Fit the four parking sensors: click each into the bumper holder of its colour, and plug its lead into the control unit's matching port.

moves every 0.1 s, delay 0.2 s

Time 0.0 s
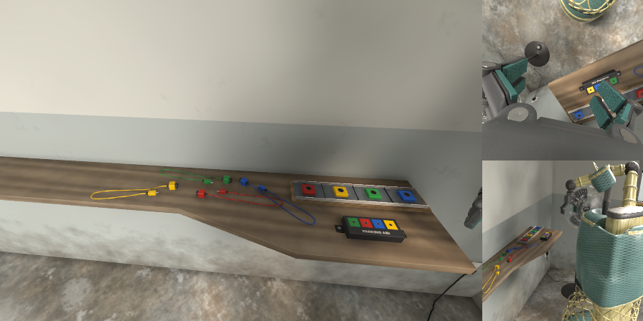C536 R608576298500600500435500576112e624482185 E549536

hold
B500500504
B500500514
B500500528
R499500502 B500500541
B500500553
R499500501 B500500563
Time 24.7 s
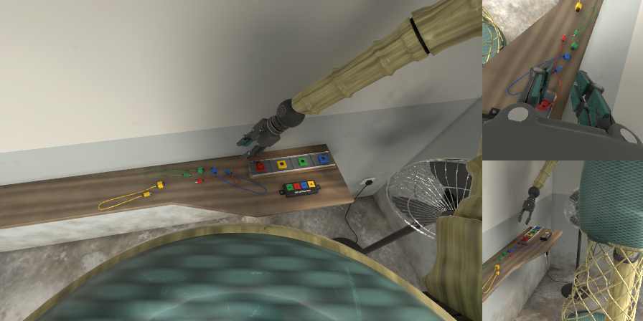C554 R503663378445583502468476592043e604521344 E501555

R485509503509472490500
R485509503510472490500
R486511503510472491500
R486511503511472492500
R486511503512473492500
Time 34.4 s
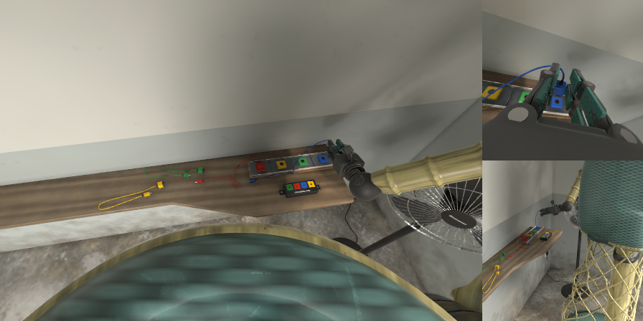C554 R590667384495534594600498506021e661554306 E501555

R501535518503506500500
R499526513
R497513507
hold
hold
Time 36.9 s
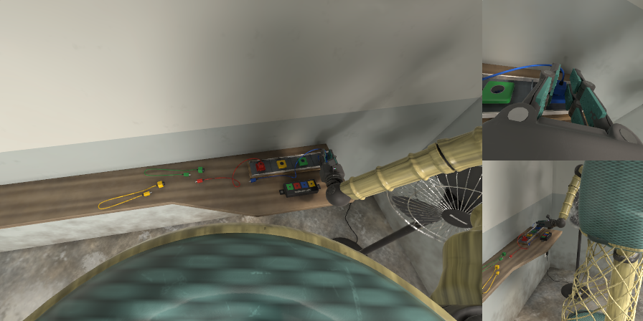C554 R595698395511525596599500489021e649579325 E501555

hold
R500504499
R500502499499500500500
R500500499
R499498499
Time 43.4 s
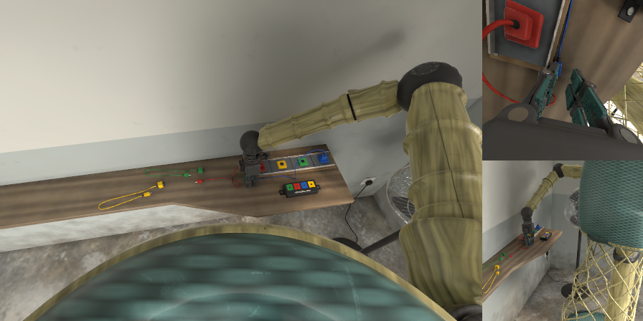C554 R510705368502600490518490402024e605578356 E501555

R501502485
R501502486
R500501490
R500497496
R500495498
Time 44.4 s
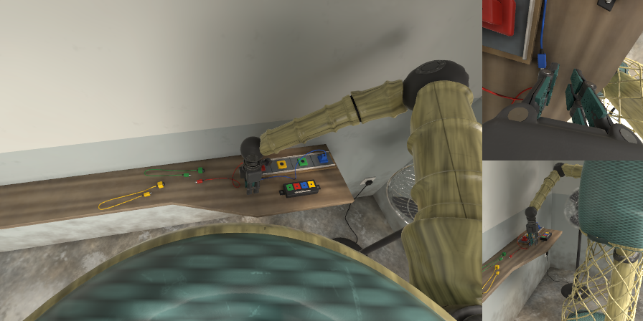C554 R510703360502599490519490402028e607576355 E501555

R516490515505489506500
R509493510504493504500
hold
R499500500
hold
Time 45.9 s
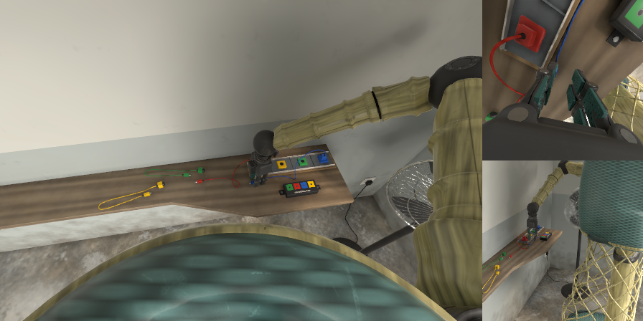C554 R515699367494600498537500407021e617572350 E501555

R482507500501498497500
R484507500501499498500e481509508
R490509499501499498500
R496510499
R500510500
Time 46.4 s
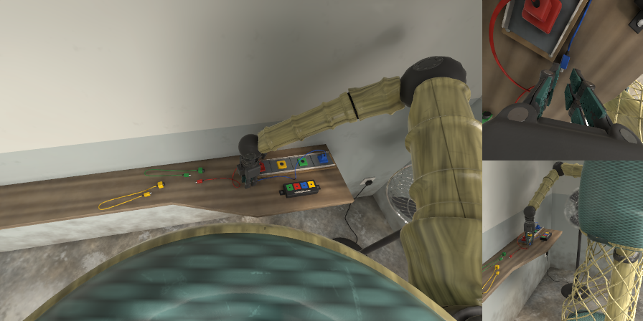C554 R506703367500600499540499408021e605575356 E501555

R500508500
R500506500
R500504500
R500504500500500500491
hold
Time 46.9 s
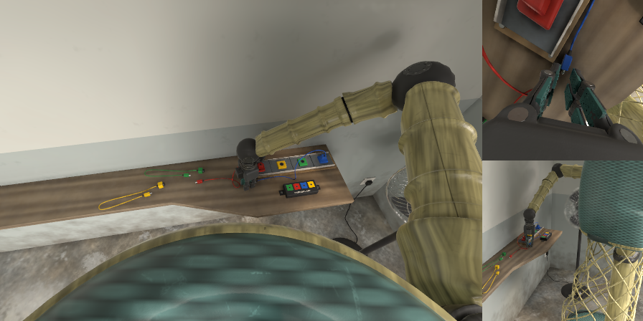C554 R506707367500600500540500409021e602578357 E501555

hold
hold
hold
hold
R500500497500504501500
R500499494500507501500
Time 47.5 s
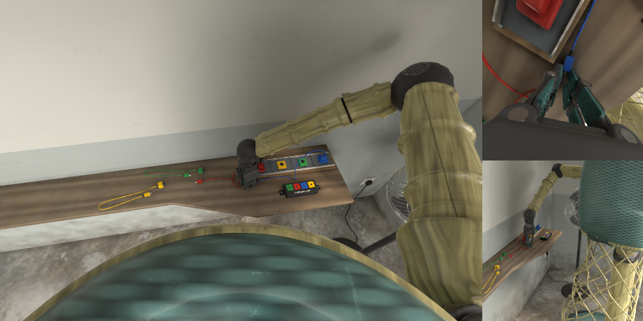C554 R506708367501600500540500409013e602579357 E501555

R500499492500511500500
R500499493500514500500
R499501495500516500500e507509497
R499501496500515500513e514525492
R500501498500509500500e514523492
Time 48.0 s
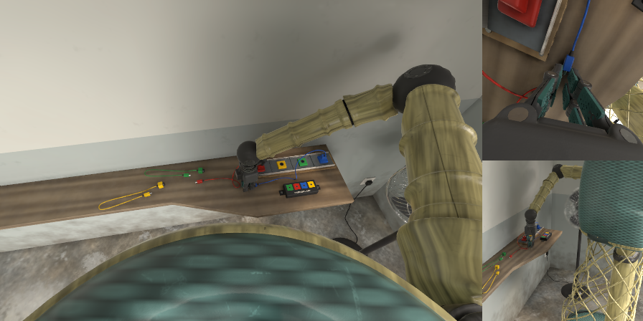C554 R506708364500600500526500403013e604580356 E501555

hold
hold
R499499499
R500492499
R502486500500500500509
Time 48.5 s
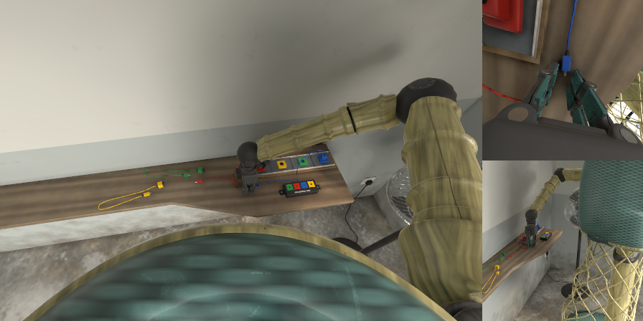C554 R506708363500600500512500401026e608586354 E501555

R508487501499500501500
R514492502499500502500
R518494503500500503500
R518494502500500504500
R518495502499500503500
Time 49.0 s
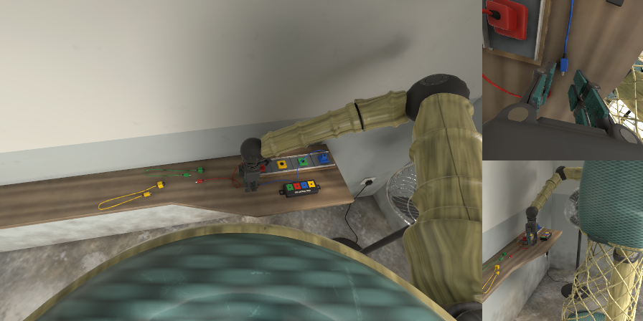C554 R510703363499600499512500401035e613583352 E501555

R517495502499500503500
R510497501
R504499500
hold
hold
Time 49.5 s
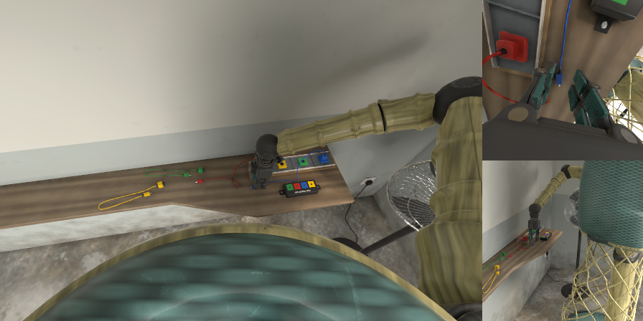C554 R518700365493600499512500401035e624581346 E501555

hold
hold
R500503502500494500489
R500507503500488500500
R499510504501486500500
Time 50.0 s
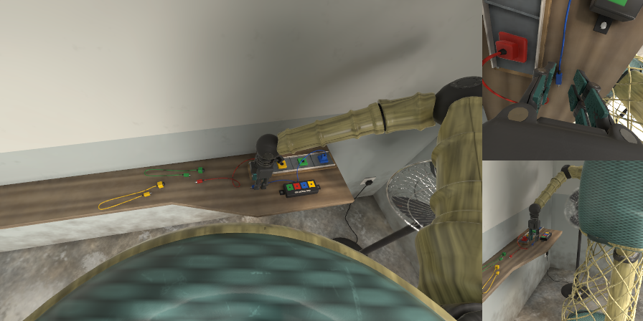C554 R518700365493600499512500401035e624581346 E501555

R499512504501487500500e494506503
R499512503500492499500e496509502
R500512501500497500500e497508501
R500510500e497505501
R500506500e499504500
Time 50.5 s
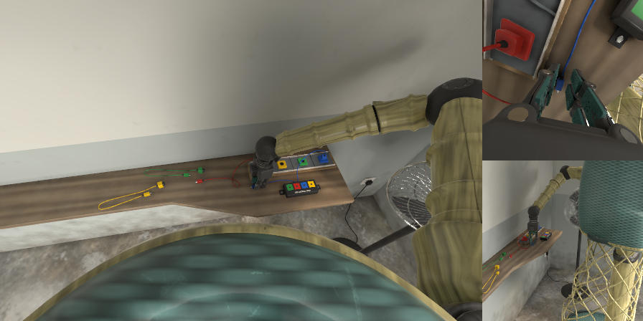C554 R518706366494600498532500405024e621583347 E501555

hold
R500502500
R500502500500500500476
hold
hold
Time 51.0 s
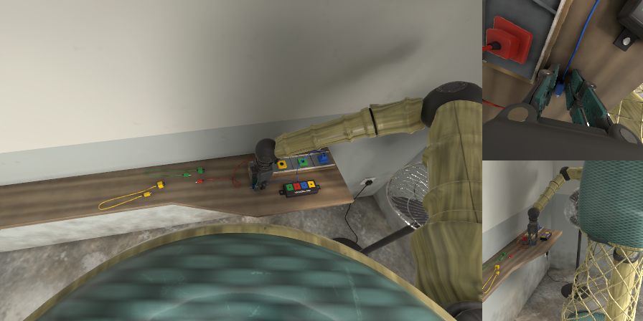C554 R518709367493600498533500405024e620585347 E501555

R499501500
hold
hold
R500485501
R500467503
R499451508497499500500
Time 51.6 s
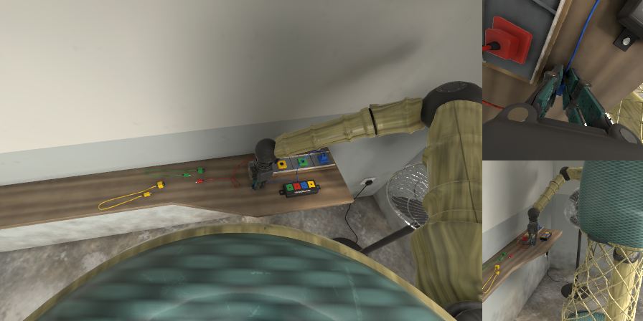C554 R518709366494600498533500406012e620585347 E501555

R499442512494496501500
R501439516494488499500e504467497
R505440517496481496500
R512447515502479489500
R518454512509480483500
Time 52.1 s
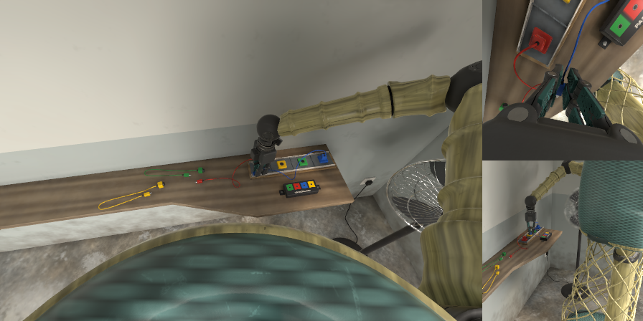C554 R518683372493600493540496409012e624569346 E501554

R524464507515481481500
R530471504518481481500
R535481498519481484500e504471491
R538490494520481486500e512481488
R537498491522481487500e515490488
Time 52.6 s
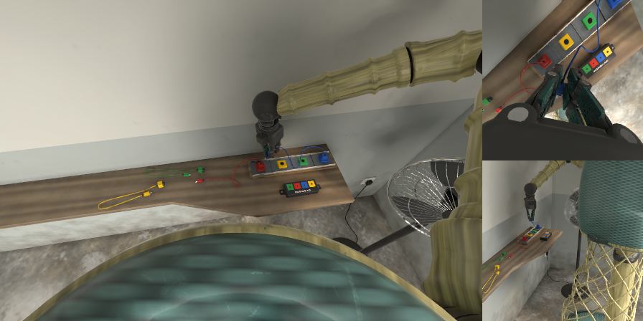C554 R530660377520597512569495428012e621546345 E501555

R534503489522480488500
R531507488522480490500
R528511488522481491500
R525514487522482493500
R522516488522483494500
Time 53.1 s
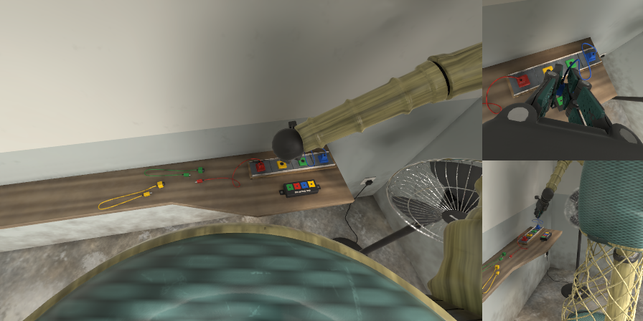C554 R548660372527578556590500456012e629542338 E501555

R520517488522483495500
R518519487522483496500
R516521488522484497500
R514524488522484498500e503539502
R512531488523484499500e496548506
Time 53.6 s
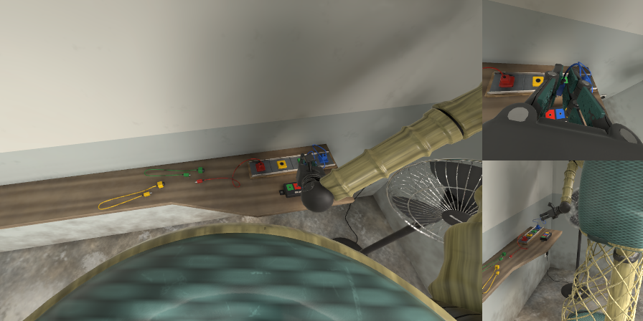C554 R559667367513550586599501484012e637556335 E501555

R510538487523485501500
R506538488517490501500e503559495
R502533491508495501500e515548483
R500519495e514529483
R500506498501499500500
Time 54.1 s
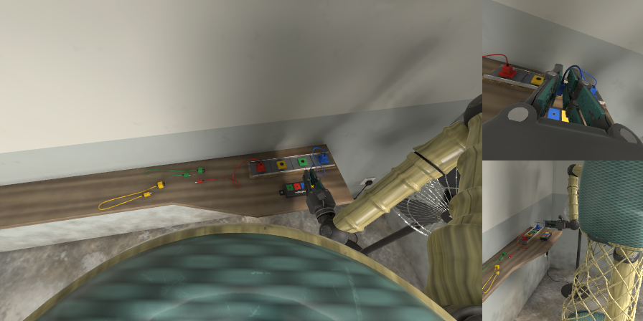C554 R566685359487509599599500514012e638582335 E501555

hold
R499500501
hold
hold
hold
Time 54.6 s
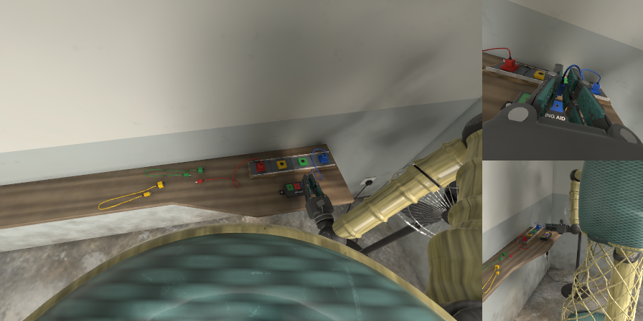C554 R566690358485506599599500515012e641590331 E501555

hold
R502509500499500500500
R505516500
R505515501
R502509503
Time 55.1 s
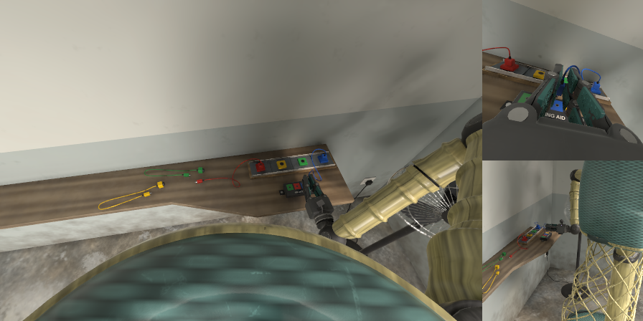C554 R566691358485507599599500515012e641590331 E501555

R499505504
R499504503
R500505502
R500505500499500500500
hold
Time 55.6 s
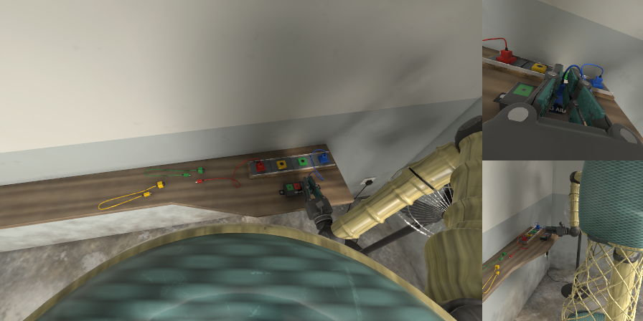C554 R567696360485507599599500515012e640594331 E501555

R499502499
hold
hold
R500504499
R500506499498500499500
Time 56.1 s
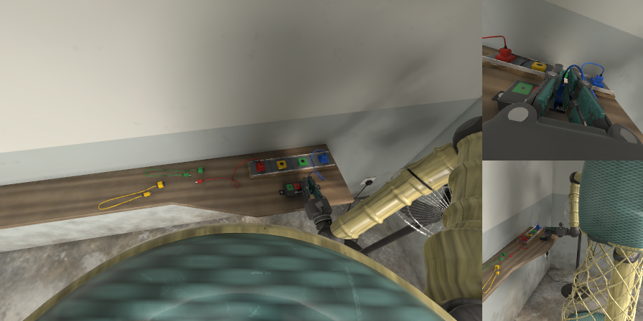C554 R567698360485507599599500515012e640595331 E501555

R500508499
R500509499
R500508499
hold
hold
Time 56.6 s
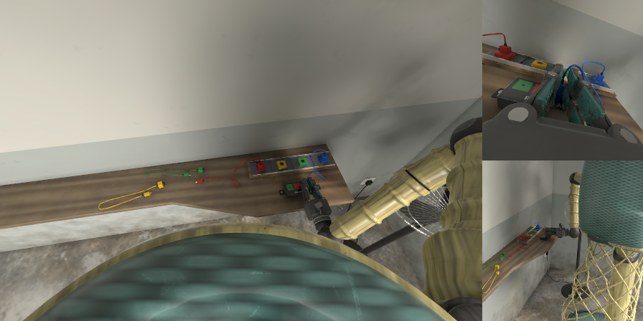C554 R568699360485507599599500515012e639596332 E501555

R500504499
R500503499499500500500
R500501499
R500499500
hold
hold
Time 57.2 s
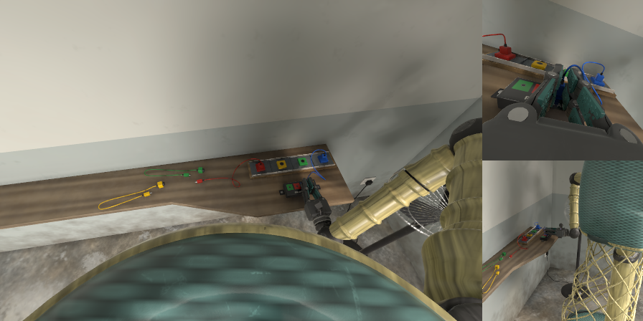C554 R567699360485506599599500515012e639596331 E501555

R500500499
R500501499500500500510
R500501499500500500508
hold
R499500500
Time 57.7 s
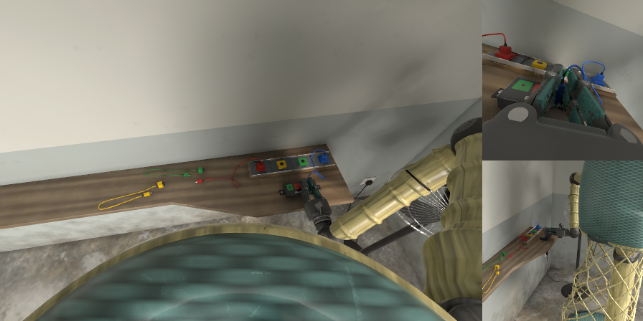C554 R567699360485507599599500515013e639596331 E501555

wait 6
R499499500
hold
hold
hold
R500497493e509501492
R501492487e519502482
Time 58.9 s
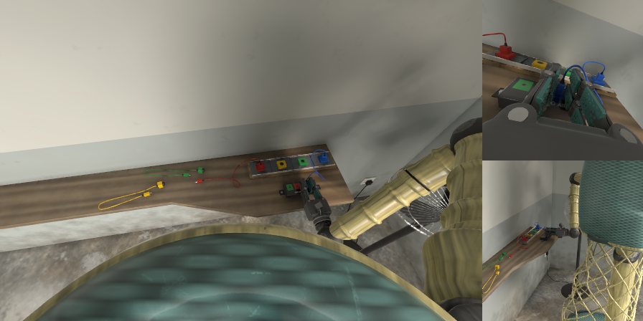C554 R567699360485507599599500515020e639596331 E501555

R502480489e520491483
R501468496499501500500e516477489
R497455505495507499500
R493449511490513498515
R489452515486518498500
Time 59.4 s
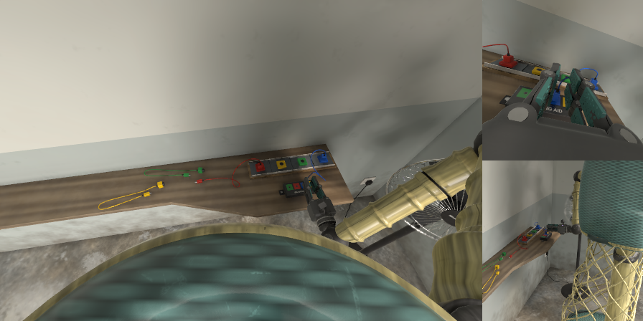C554 R568689356487509599599500513020e646592325 E501555

R488462516483520499500e502480500
R485471518482519499500
R483476519482518500500
R479479519482517501500
R475481519482517502500
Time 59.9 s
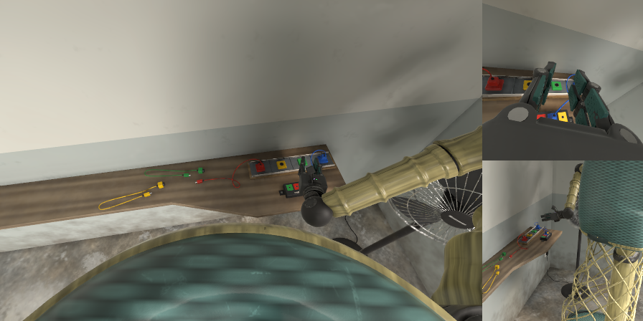C554 R563669364517534593599497483035e649578325 E501555

R469484521481517505500
R463487523479518508500
R455491523479518512500
R448495521480517515500
R443502517484517519500
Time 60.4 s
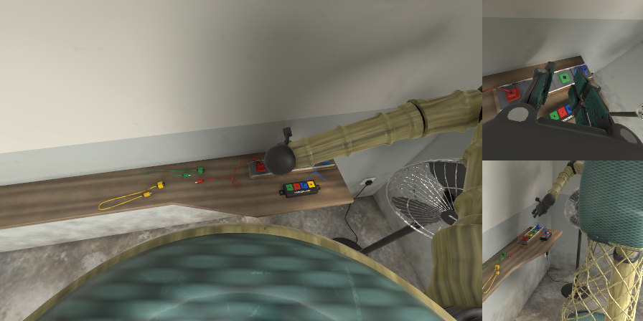C554 R548660376539564566589493455035e635572338 E501555

R440507514487518522500
R439513510491519523500
R438517506494521523500
R439522501496522522500
R439524497496523520500e470542509
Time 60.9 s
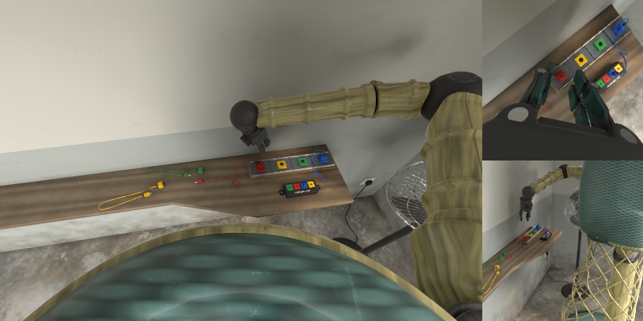C554 R514662385524592530566507425035e617580349 E501555

R441528493495520517500
R442531490494515514500
R444534487491510512500
R446537484488505510500
R451541483489502507500e465539500
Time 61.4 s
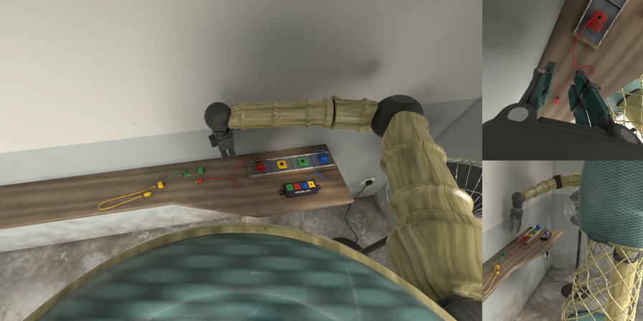C554 R482675383503599515532513406035e599600355 E501555

R455544482491501505500e464538498
R467543484494500503500e471539493
R481536489e482532491
R493525494e492519494
R499511498e498507498
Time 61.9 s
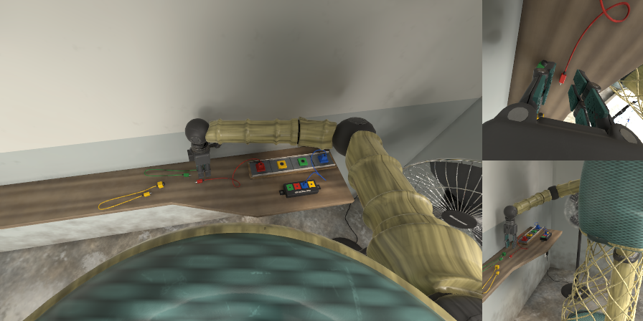C554 R460693375493600498527500404035e580619355 E501555

R501503500
hold
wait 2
R501501499
hold
hold
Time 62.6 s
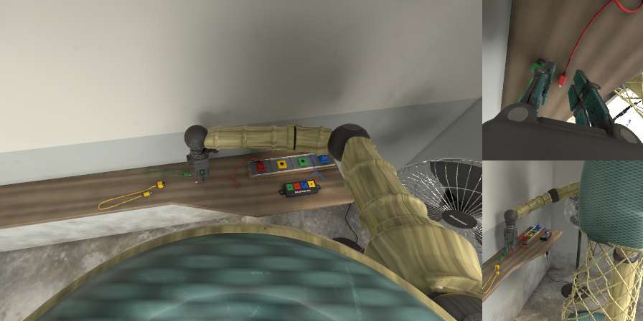C554 R457700374493600498528500404035e578624354 E501555

hold
R500510499500500500489
R500518497
R500519497
R499514499
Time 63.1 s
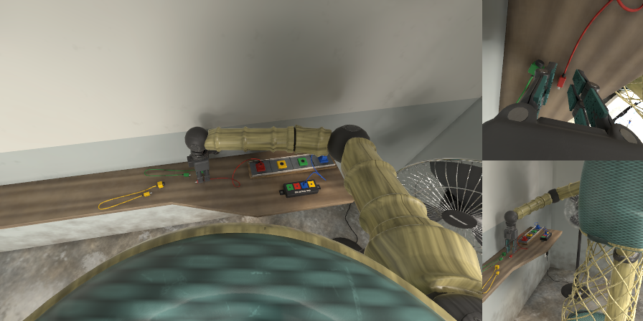C554 R458701374493600498528500404032e578624353 E501555

R499509500
R500506500
hold
R500502500
R500502500500500499476
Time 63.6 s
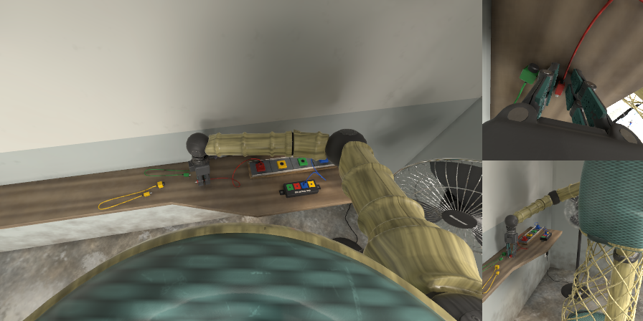C554 R458708373493600498528500404024e577628352 E501555

hold
hold
R500501500500500501500
hold
hold
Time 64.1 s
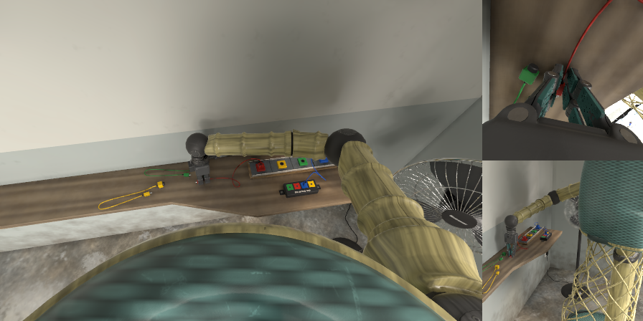C554 R458708373494600498528500404012e577627352 E501555

R505487500
R512471501
R523458504498500499500e523478504
R533452507496499497500e527475503
R541453509495498492500
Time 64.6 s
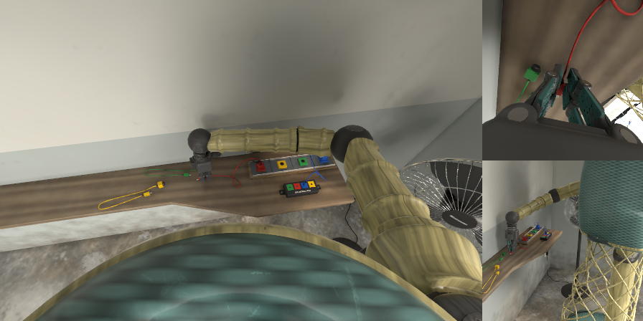C554 R461700373493600498528500404012e580624353 E501555

R546456509495498487500
R549461508498499480500
R552464506503498475500e502459511
R551468505508492474500e503459509
R549473503510485476500e507461506
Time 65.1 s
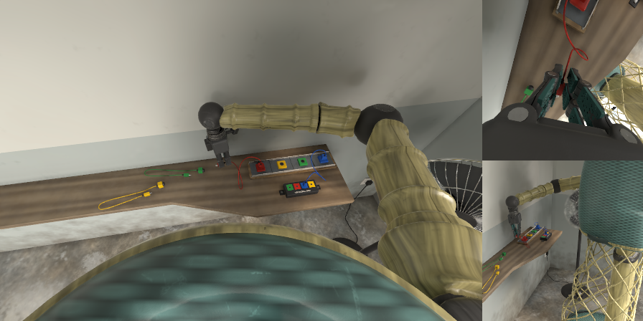C554 R485678378515599493529489405012e592607356 E501555

R546478501511480480500
R543482499512478483500
R541485498514477485500
R540487497515476487500
R540490495516475488500
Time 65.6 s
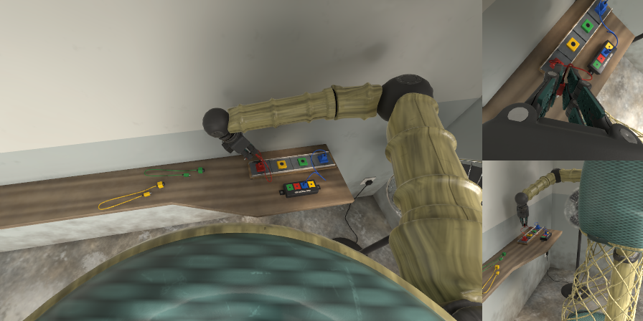C554 R507666379545587520551493414012e598587358 E501555

R540492493516476489500
R540495491516477491500
R539498489517477492500
R538503486517477492500
R537507485517478493500
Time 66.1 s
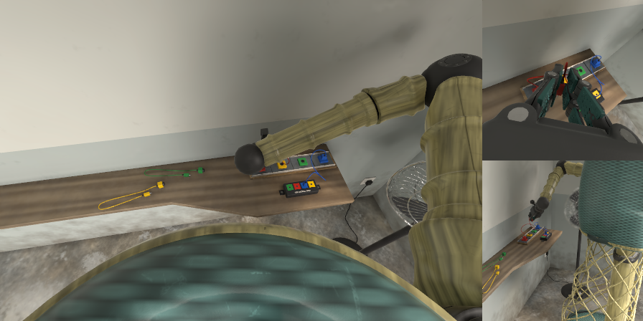C554 R531661375540563567585501448012e613572352 E501555

R534511484518479494500
R531515483518480495500
R527521482519480496500
R524527482519481497500
R519537482518482499500
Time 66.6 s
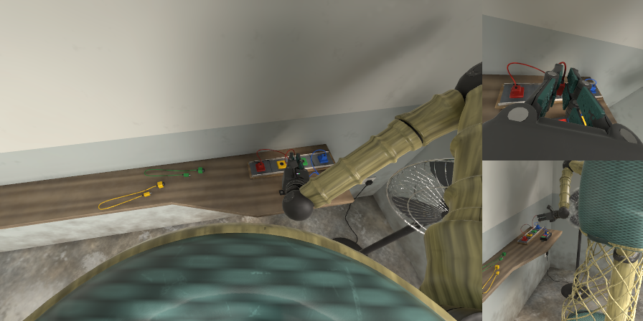C554 R550667366513532594599501486012e627568344 E501555

R514544483515483500500e522550482
R508542487509488501500e534555468
R505532491504494501500e530542469
R500517496e515522483
Re506509492
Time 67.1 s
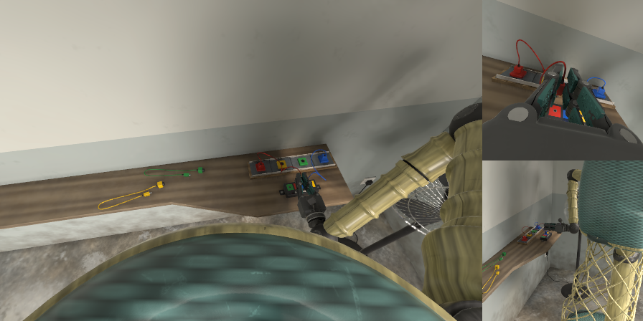C554 R558685357487508599599500513012e636589335 E501555

R497499502
hold
hold
R503508501
R504515502501500500500
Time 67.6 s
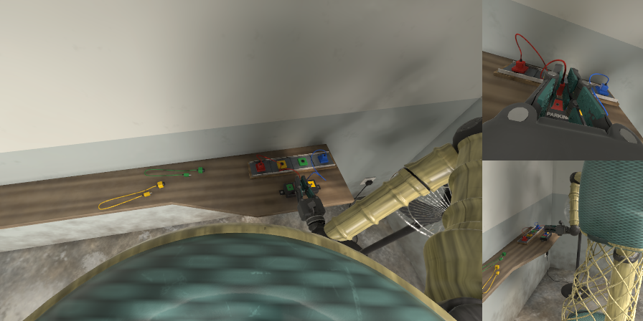C554 R558690357485507599599500515012e640595331 E501555

R503514503
R502509504
R501505505
R499504504
R499505502
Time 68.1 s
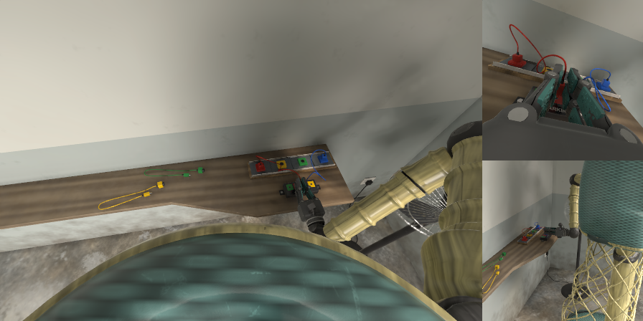C554 R560696358485506599599500515012e639599331 E501555

R499505500499500499500
R500503499
R500503499499500500500
hold
hold
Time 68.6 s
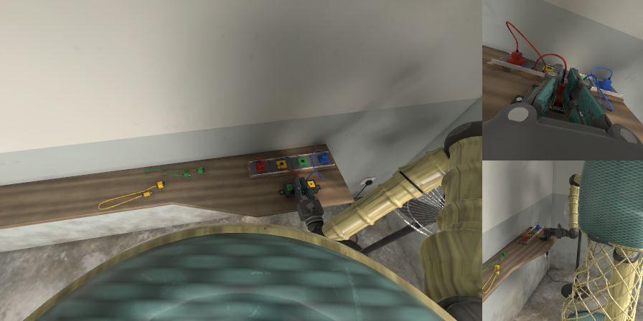C554 R559697359485506599599500515012e638600332 E501555

R500504500
R500507500
R500509500498500500500
R500509500
R500509500
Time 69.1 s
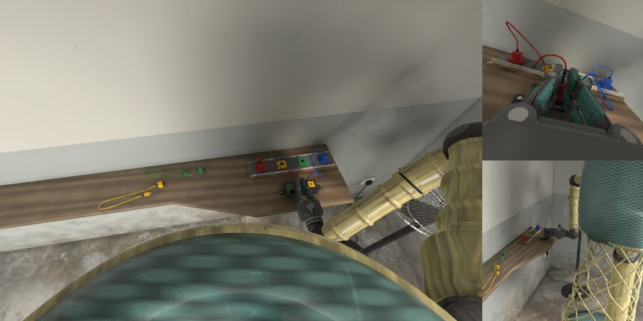C554 R559698359485506599599500515012e638600332 E501555

hold
R500505500498500499500
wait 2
R500504500
R500502500499500500500
R500500500
R500498500
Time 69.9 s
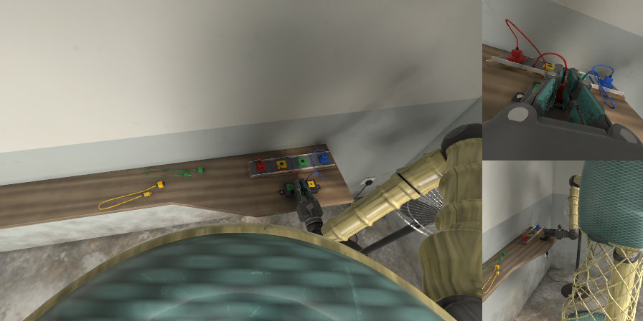C554 R559699359485506599599500515012e638601332 E501555

hold
R500497500
hold
R500498500501500500500
hold
